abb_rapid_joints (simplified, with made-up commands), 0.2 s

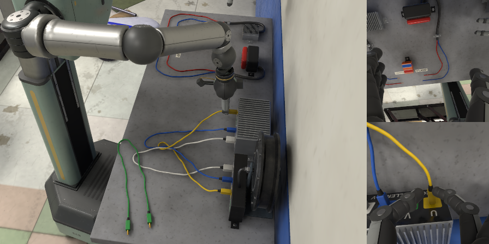R joints 100 3 -114 75 -63 11 62, 599 32 914, 11 7 -99, -22 97 5, 11, tips 0 -15 143, 23 104 128, 0 14 147, -23 103 128. L joints -29 143 38 96 -79 43 -138, 520 328 1191, 0 0 -100, 0 -100 0, 126, tips 0 76 145, 23 -74 147, 0 -74 147, -23 -74 147. Torso joints 745. Base. Camera 797 -947 1899, -23 64 -73, 94 35 1
T_ROB_R: MoveAbsJ [100.1,2.8,-114.3,75.2,-63.3,10.7,61.9], v10, fine, tool0;
T_ROB_R: g_MoveTo 11.3;
T_ROB_R: Set_thumb [0.0,-15.0,143.1];
T_ROB_R: Set_index [23.0,103.6,128.0];
T_ROB_R: Set_middle [0.0,14.0,146.7];
T_ROB_R: Set_ring [-23.0,103.4,128.1];
T_ROB_L: MoveAbsJ [-29.5,143.5,38.5,96.4,-78.8,43.4,-137.6], v10, fine, tool0;
T_ROB_L: g_MoveTo 126.1;
T_ROB_L: Set_thumb [0.0,75.7,144.9];
T_ROB_L: Set_index [23.0,-74.1,146.5];
T_ROB_L: Set_middle [0.0,-74.1,146.5];
T_ROB_L: Set_ring [-23.0,-74.1,146.5];
Set_torso [745.4];
Set_base [0.0,0.0,0.0];

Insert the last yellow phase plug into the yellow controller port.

T_ROB_R: MoveAbsJ [101.9,9.8,-112.2,84.9,-65.4,7.9,66.9], v300, fine, tool0;
T_ROB_R: g_MoveTo 17.8;
T_ROB_R: Set_thumb [0.0,-18.2,143.3];
T_ROB_R: Set_index [23.0,104.1,127.6];
T_ROB_R: Set_middle [0.0,18.0,145.7];
T_ROB_R: Set_ring [-23.0,103.7,127.8];
T_ROB_L: MoveAbsJ [-29.5,143.6,38.5,96.4,-78.8,43.4,-137.5], v10, fine, tool0;
Set_base [0.1,0.0,0.0];
